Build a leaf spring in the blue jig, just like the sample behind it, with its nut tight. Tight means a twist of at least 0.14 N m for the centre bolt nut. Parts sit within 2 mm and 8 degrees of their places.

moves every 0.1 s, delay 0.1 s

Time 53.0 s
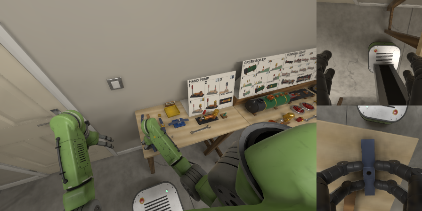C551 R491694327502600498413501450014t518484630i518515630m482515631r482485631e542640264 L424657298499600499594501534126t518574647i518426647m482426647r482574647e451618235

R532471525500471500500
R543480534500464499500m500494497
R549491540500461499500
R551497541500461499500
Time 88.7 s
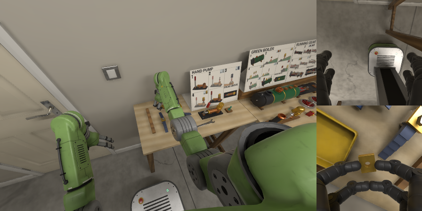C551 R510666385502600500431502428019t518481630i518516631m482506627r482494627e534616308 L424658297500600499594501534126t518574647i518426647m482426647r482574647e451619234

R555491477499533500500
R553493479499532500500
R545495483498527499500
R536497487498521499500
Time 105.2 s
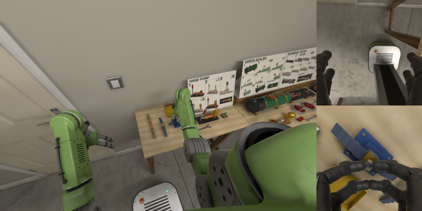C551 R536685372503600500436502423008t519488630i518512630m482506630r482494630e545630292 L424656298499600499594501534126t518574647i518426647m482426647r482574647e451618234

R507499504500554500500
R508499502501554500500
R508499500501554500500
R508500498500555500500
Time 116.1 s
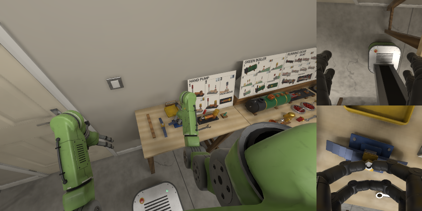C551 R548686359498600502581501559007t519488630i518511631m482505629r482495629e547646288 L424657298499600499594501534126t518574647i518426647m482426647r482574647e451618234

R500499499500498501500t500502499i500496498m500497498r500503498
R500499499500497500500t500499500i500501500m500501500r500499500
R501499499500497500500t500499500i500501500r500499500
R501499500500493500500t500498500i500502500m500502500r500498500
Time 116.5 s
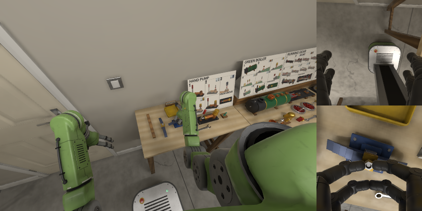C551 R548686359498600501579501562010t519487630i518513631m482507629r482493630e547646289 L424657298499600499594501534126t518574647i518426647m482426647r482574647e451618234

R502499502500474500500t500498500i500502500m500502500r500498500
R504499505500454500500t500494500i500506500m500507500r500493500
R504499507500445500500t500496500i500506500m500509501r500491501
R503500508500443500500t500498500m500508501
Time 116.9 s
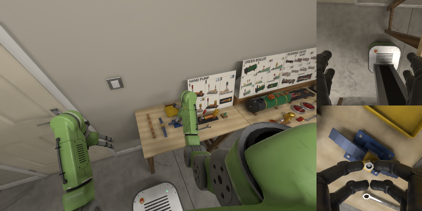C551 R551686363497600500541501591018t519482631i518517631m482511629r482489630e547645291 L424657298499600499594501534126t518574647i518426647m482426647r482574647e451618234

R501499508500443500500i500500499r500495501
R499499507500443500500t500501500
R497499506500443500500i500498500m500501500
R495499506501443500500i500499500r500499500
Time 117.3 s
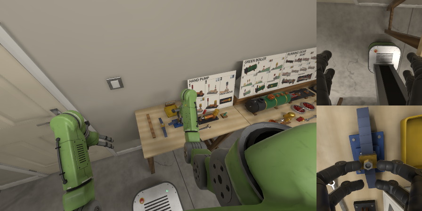C551 R551686370498600497456502590020t519482630i518518630m482517630r482483631e547643294 L424657298499600499594501534126t518574647i518426647m482426647r482574647e451618234

R494499505501443500500
R493498503500443500500
R492499501500443499500
R491499500500443500500
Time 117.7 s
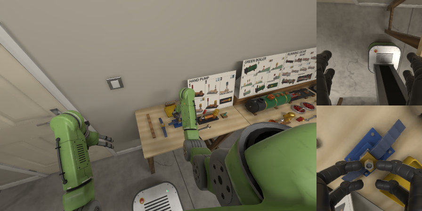C551 R545685375501600497403501525019t519482630i518518630m482517630r482482631e546641295 L424657298499600499594501534126t518574647i518426647m482426647r482574647e451618234

R491499498500443500500
R492499496500443500500
R493499494500443500500e497502495
R493499493500443500500e498503495
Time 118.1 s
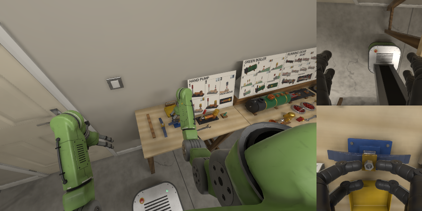C551 R538685373503600499419501441019t519482630i518518630m482517630r482482631e545641294 L424657298499600499594501534126t518574647i518426647m482426647r482574647e451618234

R495499491500443500500
R497499491500443500500
R499499491500443500500
R500499491500443500500
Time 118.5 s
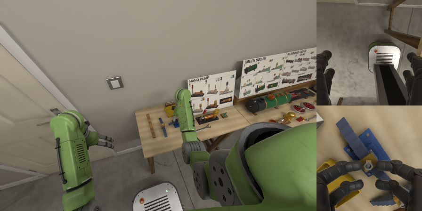C551 R534685367503600501493501400019t519482630i518518630m482517630r482482631e545640291 L424657298499600499594501534126t518574647i518426647m482426647r482574647e451618234

R502499491500444500500
R503499492500444500500
R505499493500443500500
R507500494500447500500
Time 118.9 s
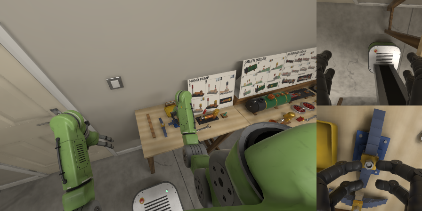C551 R536685360501600503571501430019t519482630i518518630m482517630r482482631e545639288 L424657298499600499594501534126t518574647i518426647m482426647r482574647e451618234

R505500496500467500500
R502499498500488500500
hold
hold
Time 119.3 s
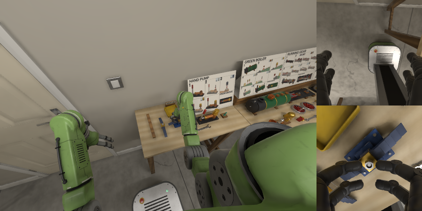C551 R540685358500600503593501464019t519482630i518518630m482517630r482482631e546639287 L424657298499600499594501534126t518574647i518426647m482426647r482574647e451618234

R500500499500498500500t500503500i500497500m500497500r500503500
R500501498500496500500t500505500i500495500m500495500r500505500
Rr500505500
Rt500504500i500495500m500495500r500505500
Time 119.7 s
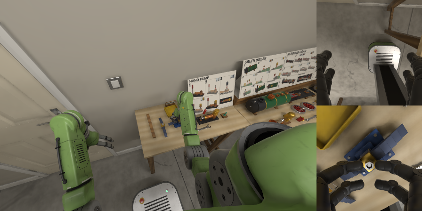C551 R540686358500600503594501467013t519486630i518515630m482514630r482485631e546639286 L424657298499600499594501534126t518574647i518426647m482426647r482574647e451618234

Rt500503500i500498500m500495500r500505500
Rt500498500i500501500m500495500r500505500
Ri500501500m500495500r500505500
Rm500495500r500505499
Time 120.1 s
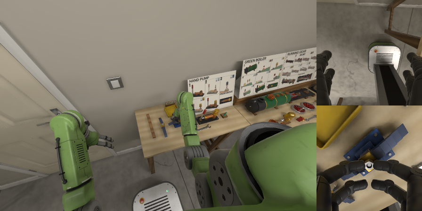C551 R540685358500600503594501467012t519486631i518514631m482509630r482491631e546639286 L424657298499600499594501534126t518574647i518426647m482426647r482574647e451618234

Rt500502499i500497498m500499499r500502498
R500499500500503500500t500506497i500492496m500495496r500506496
R497499501500524500500t500509496i500487493m500490493r500510493
R494499503501546500500t500508496i500487493m500489493r500511493
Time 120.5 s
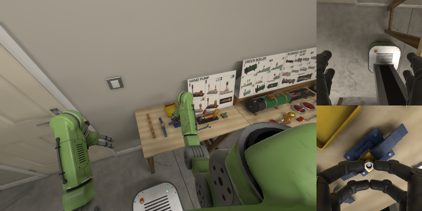C551 R539686358500600503592501460009t519487630i518512630m482506629r482494629e546639287 L424657298499600499594501534126t518574647i518426647m482426647r482574647e451618234

R493499505501556500500t500508496
R495499506500558500500t500508496
R497499507500558500500
R499499508500558500500
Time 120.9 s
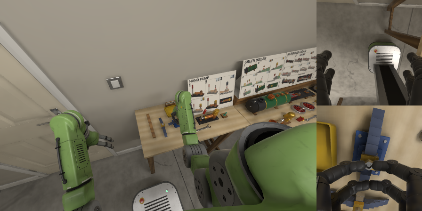C551 R535686363502600502532501405008t519488630i518512630m482506629r482494629e545640290 L424657298499600499594501534126t518574647i518426647m482426647r482574647e451618234

R502499508500558500500
R504499507501558500500
R505498506501559500500
R506498505500559500500
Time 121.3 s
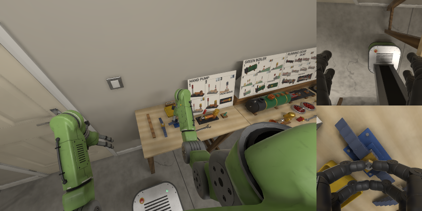C551 R536686371503600500447502415008t519488630i518512630m482506629r482494629e545641294 L424657298499600499594501534126t518574647i518426647m482426647r482574647e451618234

R508499504500558500500
R509499502501558500500
R509499500501558500500
R509499498500558500500
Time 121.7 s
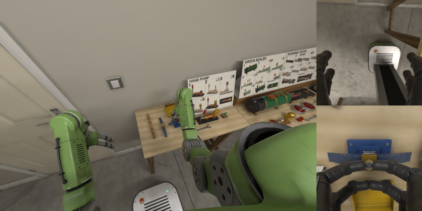C551 R542686374502600498401502488008t519488630i518512630m482506629r482494629e546641295 L424657297499600499594501534126t518574647i518426647m482426647r482574647e451618234

R509499496500558500500
R508499494500558500500
R506499492500558500500
R505499491500558500500
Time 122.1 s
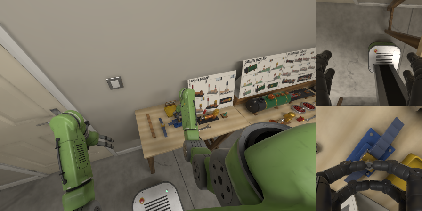C551 R549686372499600497428501570008t519488630i518512630m482506629r482494629e547643294 L424657297499600499594501534126t518574647i518426647m482426647r482574647e451618234

R503499491500558500500
R501499490500558500500
R499499490500558500500
R497499491500558500500
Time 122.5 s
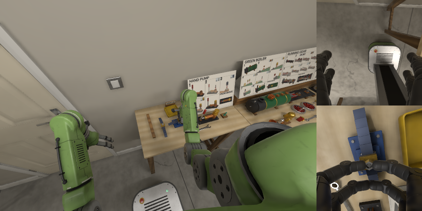C551 R551686365497600499508501600008t519488630i518512630m482506629r482494629e547645291 L424657297499600499594501534126t518574647i518426647m482426647r482574647e451618234

R495499491501558500500
R495499493501554500500
R496499496500533500500
R498498498500511500500
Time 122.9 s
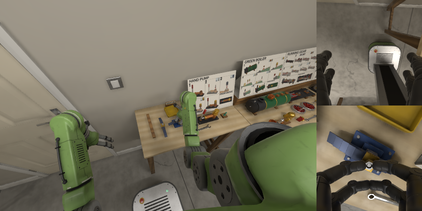C551 R548686359498600502578501563007t519488630i518512630m482506629r482494629e547646289 L424657298499600499594501534126t518574647i518426647m482426647r482574647e451618234

R500499499
hold
hold
R500498499500498500500t500506497i500490496m500492496r500508496
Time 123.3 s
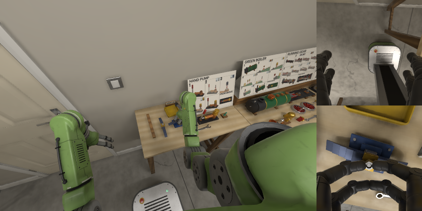C551 R548686359498600502580501559007t519488630i518512630m482506629r482494629e547646288 L424657298499600499594501534126t518574647i518426647m482426647r482574647e451618234

R500498500500497500500t500502499i500496499m500497499r500503499
R500499500500497500500t500499500i500501500m500501500r500499500
R501499500500493500500t500499500
R503499502500474500500t500498499i500502499m500502499r500498499
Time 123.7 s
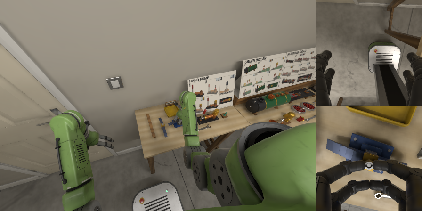C551 R548686360498600501577501563010t519487631i518513631m482507630r482493630e547646289 L424657298499600499594501534126t518574647i518426647m482426647r482574647e451618234

R505499505500454500500t500498499i500502499m500502499r500498499
R504499506500445500500t500494499i500506499m500507500r500493500
R503499507500443500500t500494500i500506500m500509501r500491501
R501499507500442500500t500497500i500503500
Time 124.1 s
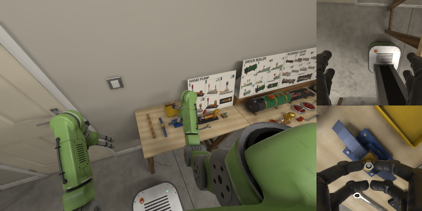C551 R551685364498600500520501598018t519483630i518517630m482511629r482489629e547644291 L424657298499600499594501534126t518574647i518426647m482426647r482574647e451618234

R499498507500443500500t500501500i500499500m500505501r500495501
R496499506500443500500t500502501
R495499507500443500500
R494499505500443499500e498499507
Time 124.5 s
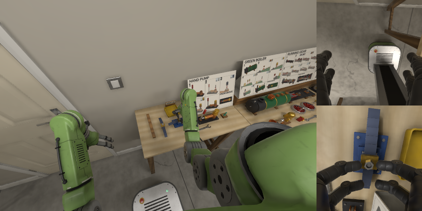C551 R549685371499600497438501578020t519482631i518518630m482517630r482483630e547642295 L424657298499600499594501534126t518574647i518426647m482426647r482574647e451618234

R493499503500443500500
R492499502500443500500
R491499500500443500500
R491500497500443500500
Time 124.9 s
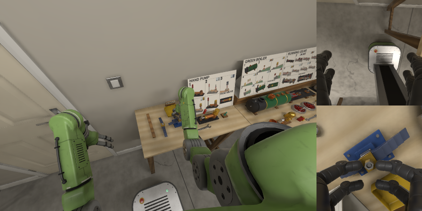C551 R543684375502600497400502503019t519482631i518518630m482517630r482482630e546641296 L424656298499600499594501534126t518574647i518426647m482426647r482574647e451617234

R492499496501443500500
R493499494500443500500
R494498493500443500500
R496499492500443500500
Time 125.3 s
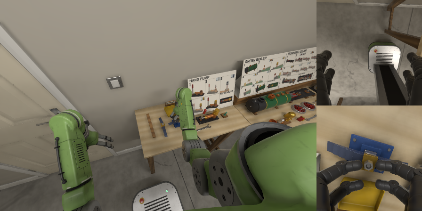C551 R536684372503600499434502425019t519482631i518518630m482517630r482482630e545640294 L424656298499600499594501534126t518574647i518426647m482426647r482574647e451617234

R497500491500443500500
R499499490500443500500
R500499490500443500500
R502500491500443500500
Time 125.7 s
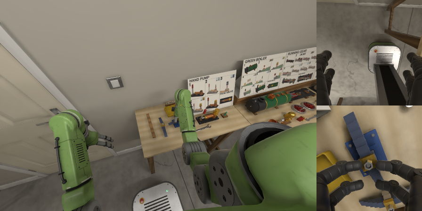C551 R535684365502600502514502401019t519482631i518518630m482517630r482482630e545639290 L424656298499600499594501534126t518574647i518426647m482426647r482574647e451617234

R504500492500443500500
R506499493500443500500
R506499494500447500500
R504499496500467500500
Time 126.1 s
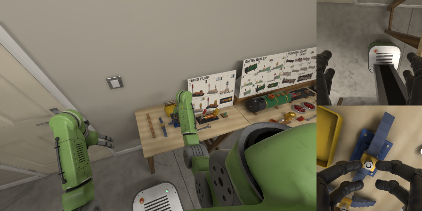C551 R538684359500600503584501447019t519482631i518518630m482517630r482482630e546638287 L424656298499600499594501534126t518574647i518426647m482426647r482574647e451617234

hold
hold
R500499499500500500500
hold
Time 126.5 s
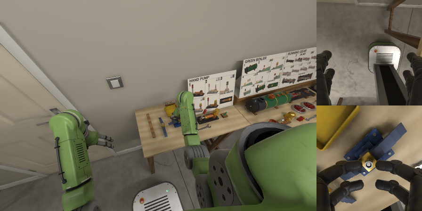C551 R540684358500600503593501464019t519482631i518518630m482517630r482482630e546637286 L424656298499600499594501534126t518574647i518426647m482426647r482574647e451617234

hold
R500500499t500503500i500498501m500498501r500502501
R500500499500499500500t500505500i500496501m500496501r500505501
Ri500495500m500495500r500505500
Rt500504500i500495500m500495500r500506500
Rt500499500i500495500m500495500r500506500
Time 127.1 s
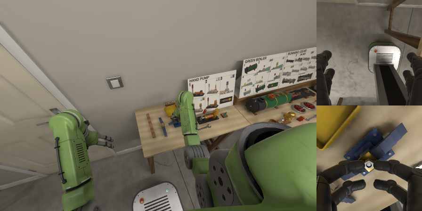C551 R540684358500600503594501465010t519487631i518514631m482513631r482487631e546637286 L424656298499600499594501534126t518574647i518426647m482426647r482574647e451617234

Ri500500499m500495500r500505500
Ri500500499m500495499r500506499
R500500500m500495499r500505499
Rt500502499i500497499m500498499r500502499
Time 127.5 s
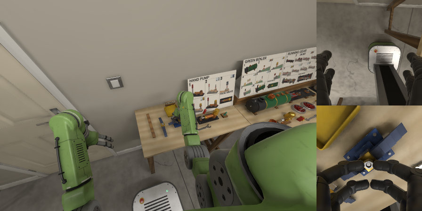C551 R540685358500600503594501465012t519485631i518514631m482508630r482494631e546637287 L424656298499600499594501534126t518574647i518426647m482426647r482574647e451617234

R500499499501504500500t500505497i500493496m500495496r500505496
R497499501501524500500t500508496i500488494m500491494r500509494
R493499503500546500500t500508495i500488493m500489493r500511493
R493499505500556500500t500509496i500488494
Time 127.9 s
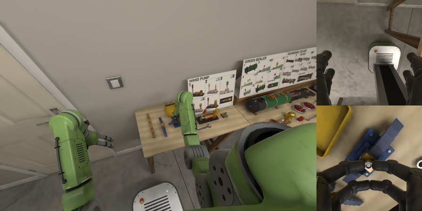C551 R537685360501600503575501434008t519488630i518512630m482506629r482495629e545638287 L424656298499600499594501534126t518574647i518426647m482426647r482574647e451617234

R495499506500558500500i500487494r500511494
R497499507500558500500
R499499508500558500500i500487493
R501499508501558500500
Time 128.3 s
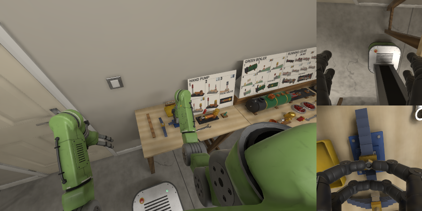C551 R534685367503600501497501400007t519488631i518512630m482506629r482495629e545639291 L424656298499600499594501534126t518574647i518426647m482426647r482574647e451617234

R503499507501557500500
R505499506500557500500
R507499505500558500500
R508499503501558500500
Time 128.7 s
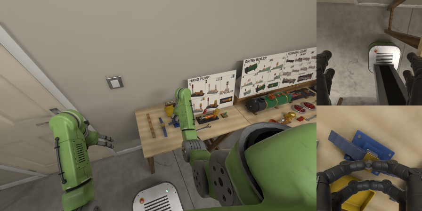C551 R538685373503600499421502439007t519488631i518512630m482506629r482495629e545640294 L424656298499600499594501534126t518574647i518426647m482426647r482574647e451617234

R509498502501558500500
R509498500500558500500
R509499499500558500500
R509499497500558500500
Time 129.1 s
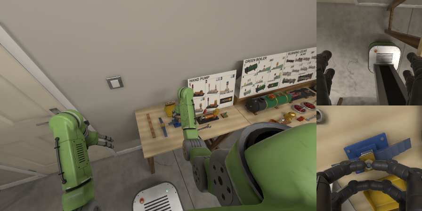C551 R545685374501600497403502522007t519488631i518512631m482506629r482495629e546641295 L424656297499600499594501534126t518574647i518426647m482426647r482574647e451617234

R508499495501557500500
R506498493501557500500
R505498492500558500500
R503499491500558501500
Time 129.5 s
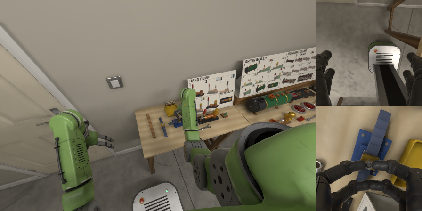C551 R551684370499600498455501589007t519488631i518512631m482506629r482495629e547643293 L424656297499600499594501534126t518574647i518426647m482426647r482574647e451617234

R501499490500558501500
R500499490500558500500
R498499491500557500500
R496499491500557500500
